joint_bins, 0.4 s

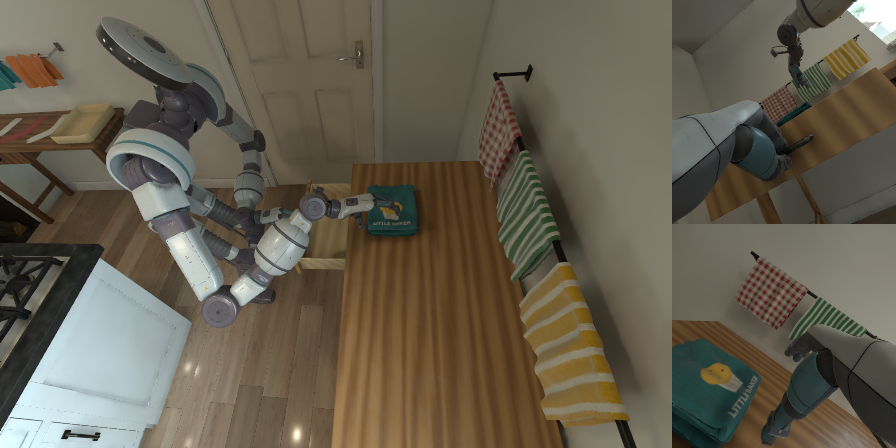R joints 53 40 -30 121 10 -60 40, 773 -181 948, 52 6 -85, 84 12 52, 119, tips 21 -14 152, 30 130 153, 6 130 154. L joints 33 31 -86 114 -87 -86 97, 398 -27 697, 83 0 -55, -55 0 -83, 0, tips 21 -52 152, 29 -65 155, 7 -63 152. Torso joints 434. Base. Camera 783 -878 1886, -14 58 -81, 99 7 -12

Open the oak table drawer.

128 128 128 128 128 128 128 255 128 128 128 128 128 128 128 128 128 125 128 127 129 125 127 128 0 128 128 128 128 128 128 128 128 128 128 128 128 128
